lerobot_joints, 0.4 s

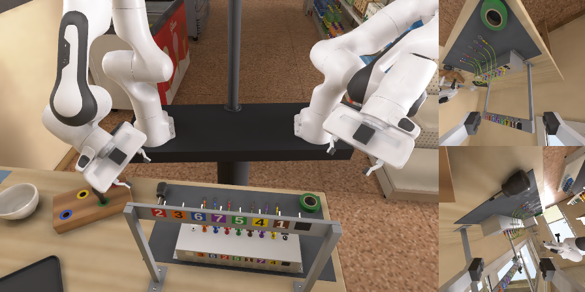R joints -8 -8 -2 157 78 56 61, 455 -306 135, 28 78 -55, -78 52 34, 72. L joints 76 -54 -81 156 -61 16 -182, 511 254 228, 46 -54 -71, 73 68 -5, 80. Camera 977 -63 696, -75 -1 -67, 1 100 -2
{"right_j1.pos": -7.9, "right_j2.pos": -8.3, "right_j3.pos": -2.1, "right_j4.pos": 157.4, "right_j5.pos": 78.5, "right_j6.pos": 56.5, "right_j7.pos": 61.5, "right_grip.pos": 89, "left_j1.pos": 75.9, "left_j2.pos": -53.6, "left_j3.pos": -80.8, "left_j4.pos": 155.6, "left_j5.pos": -61.0, "left_j6.pos": 15.7, "left_j7.pos": -181.9, "left_grip.pos": 100}

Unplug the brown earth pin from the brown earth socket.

{"right_j1.pos": -4.3, "right_j2.pos": -9.5, "right_j3.pos": 1.8, "right_j4.pos": 156.7, "right_j5.pos": 84.3, "right_j6.pos": 49.3, "right_j7.pos": 50.2, "right_grip.pos": 21, "left_j1.pos": 75.7, "left_j2.pos": -53.8, "left_j3.pos": -78.4, "left_j4.pos": 155.4, "left_j5.pos": -56.0, "left_j6.pos": 17.0, "left_j7.pos": -174.9, "left_grip.pos": 33}
